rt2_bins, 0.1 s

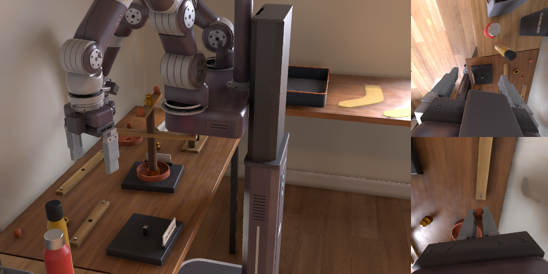R 485 -111 82, -1 -1 -100, 97 24 -1, 19. L 140 573 371, 0 0 -100, 95 -32 0, 94. Base. Camera -333 1384 856, 24 -87 -43, -96 -27 -1

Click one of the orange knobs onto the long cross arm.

0 131 130 121 128 128 128 255 128 128 128 128 128 128 0 128 128 128
